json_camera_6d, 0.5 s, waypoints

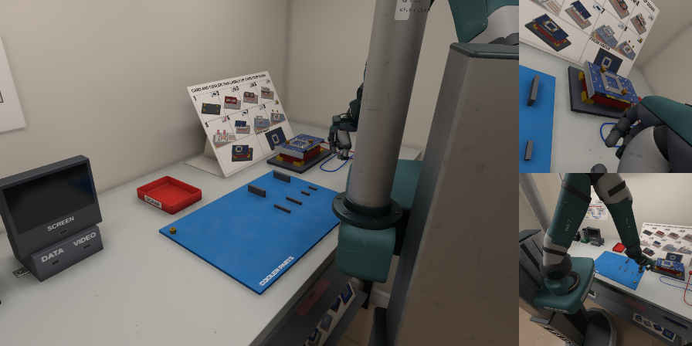R 222 -45 975, -2 90 44, -22 -43 87, 14, tips 17 27 107, 17 67 108, 7 43 74. Base. Camera 478, 2 -90 -43
{"arm": {"position": [0.222, -0.045, 0.975], "rotation": [-0.975, 0.083, -0.208, -0.223, -0.433, 0.874], "gripper": 0.014, "thumb": [0.017, 0.027, 0.107], "index": [0.017, 0.067, 0.108], "middle": [0.007, 0.043, 0.074]}, "base": [0.000, 0.000, 0.000]}

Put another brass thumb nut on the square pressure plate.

{"arm": {"position": [0.234, -0.014, 0.917], "rotation": [-0.972, 0.091, -0.215, -0.233, -0.421, 0.877], "gripper": 0.014, "thumb": [0.017, 0.026, 0.107], "index": [0.017, 0.067, 0.108], "middle": [0.007, 0.043, 0.074]}, "base": [0.000, 0.000, 0.000]}
